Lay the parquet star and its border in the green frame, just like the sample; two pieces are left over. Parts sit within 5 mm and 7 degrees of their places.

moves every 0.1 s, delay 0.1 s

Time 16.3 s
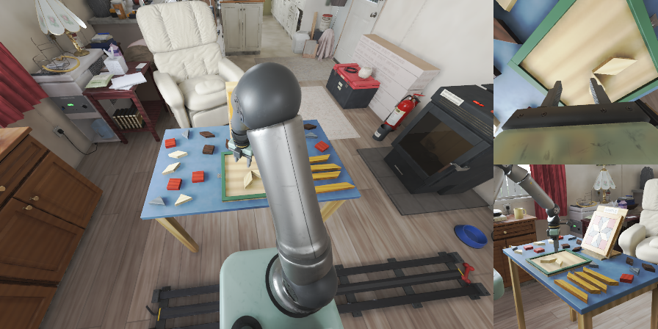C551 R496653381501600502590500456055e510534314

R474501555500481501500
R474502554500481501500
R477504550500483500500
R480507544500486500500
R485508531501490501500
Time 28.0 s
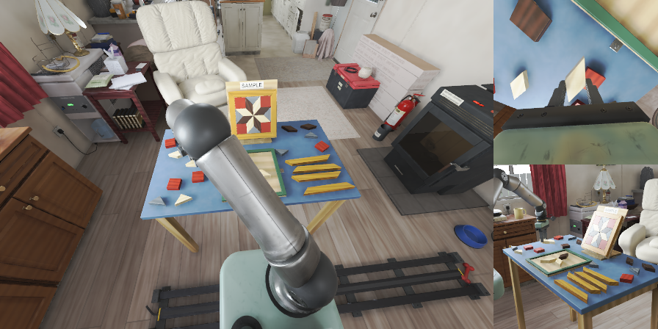C551 R445653378500600500567500425038e484547312

R560500499499521499500
R559501499499521499500
R559502500500521500500
R554502499500520500500
R545504499500517499500
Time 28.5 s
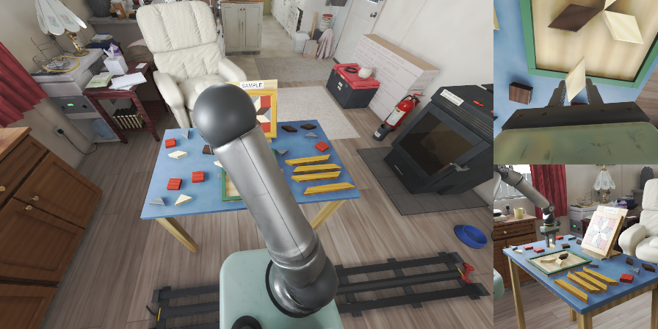C551 R478654378500600500531500405038e495538310

R530506500500511499500
R517507500500506500500
R507505500
hold
hold
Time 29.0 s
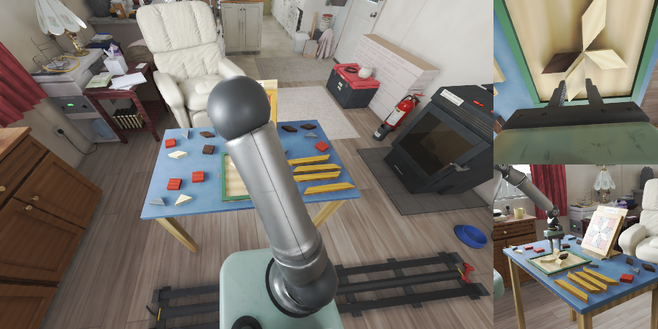C551 R493657378500600500512500401038e500537311

hold
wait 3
R500502500500501498500
R499505499501501497500
R499508499
R500509500
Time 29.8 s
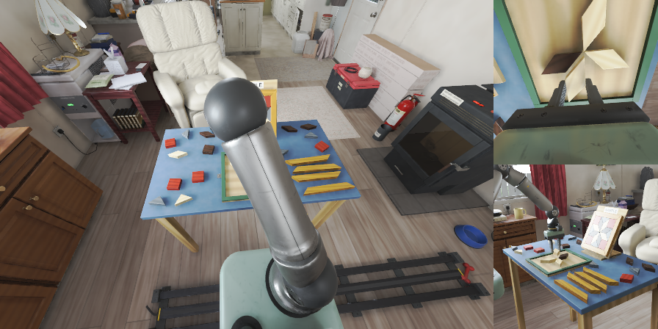C551 R492658378502600500511500401038e498537311

R501509501
R501509501
R502508501
R502507501
R501504500
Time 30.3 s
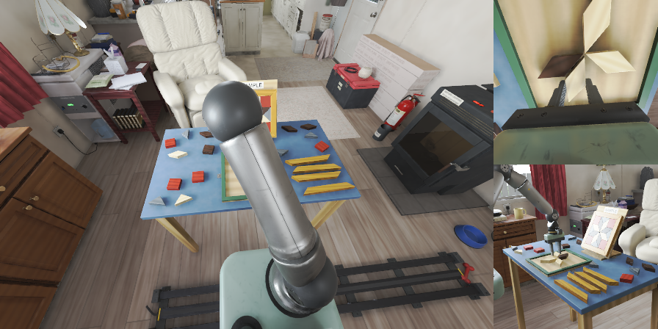C551 R493662378503600501512500401038e497540314

R500502500500500500510
R500501500500500500507
hold
hold
hold
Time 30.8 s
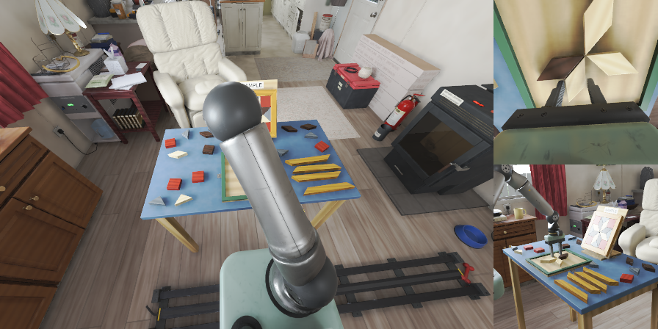C551 R493664378502600501512500401045e497540315

hold
R500494500
R499488501
R497481508500503500500
R494479518500508500500
R490485532499513501500
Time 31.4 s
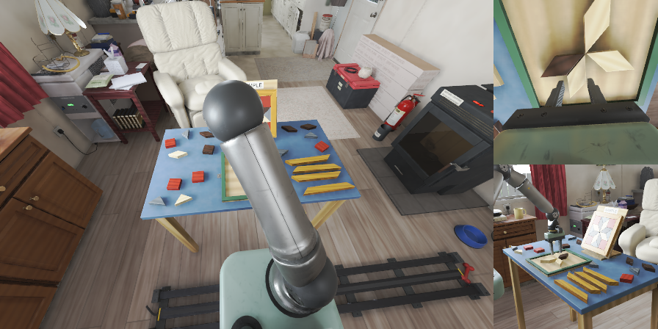C551 R493659380502600501510501400045e497539313

R486493542499517501510
R486499542500517501500
R488501535501514501500
R493503525501510501500
R496504515500506501500
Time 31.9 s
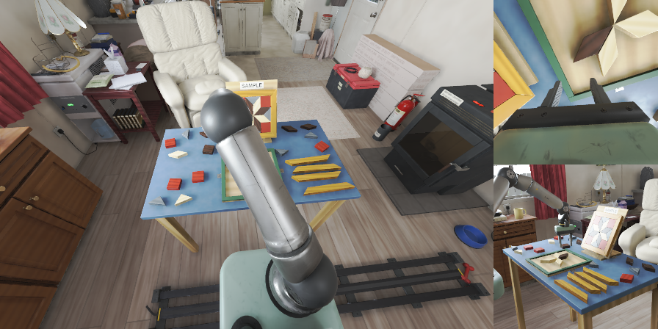C551 R486655399501600500482500402055e493549322

R498502506500503501500
R499501502
hold
hold
hold
B500506500
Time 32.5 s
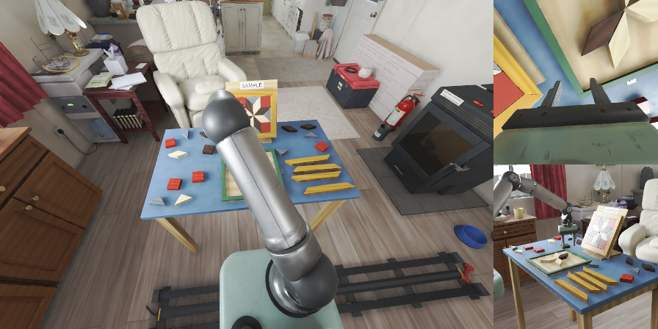C551 R485656403500600500476500403055e492553325

B500517500
B500529500
B500540500
B500549500
B500556500
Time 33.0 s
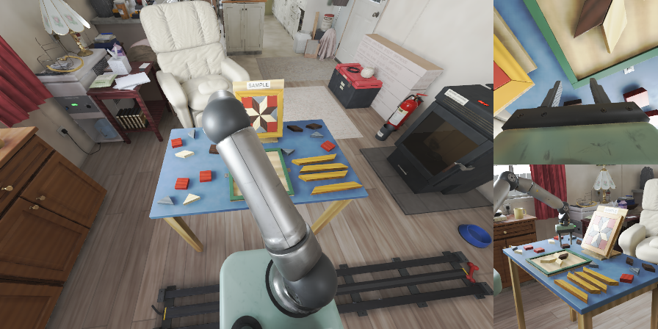C551 R484656403500600500476500403055e492553325

B499561500
B499563500
B500563500
B500562499
B500557499
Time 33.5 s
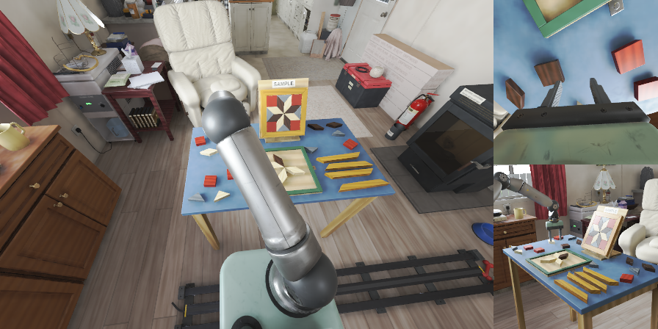C551 R484656403500600500476500403055e492553325

B500550500
B500542500
B500533500
B500521500
B500509500
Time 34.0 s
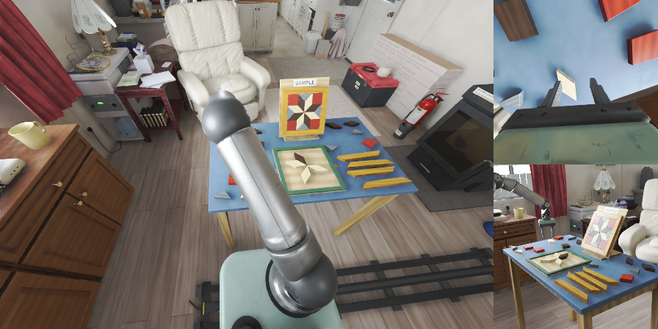C551 R485656403500600500476500403055e492553325

hold
hold
hold
hold
R499499507
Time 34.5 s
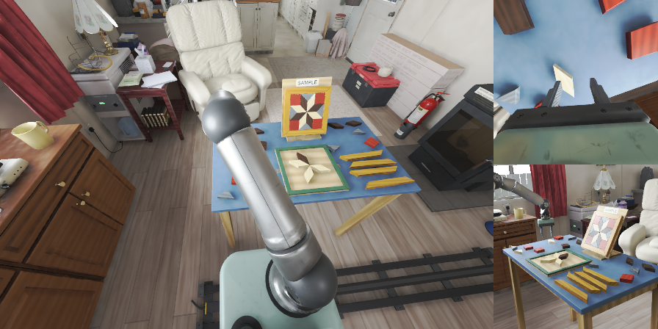C551 R485656403500600500476500403055e492553325

R499499515
R499502517
R499504515
R500503509
R500501503
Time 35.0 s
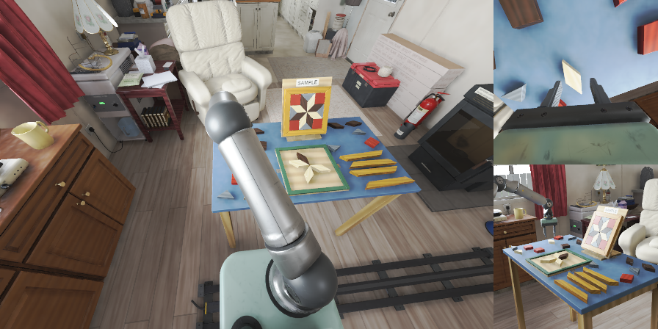C551 R484656410500600500476500403055e492557329

hold
hold
hold
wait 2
R500505500
R501511500
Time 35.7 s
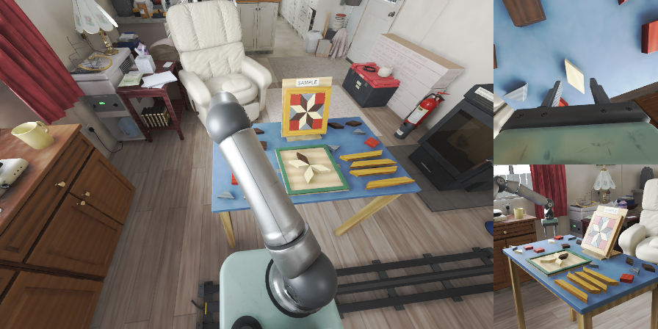C551 R484657411500600500476500403055e492558330

R501516501
R500517501
R500515500
R500511500
R500506500
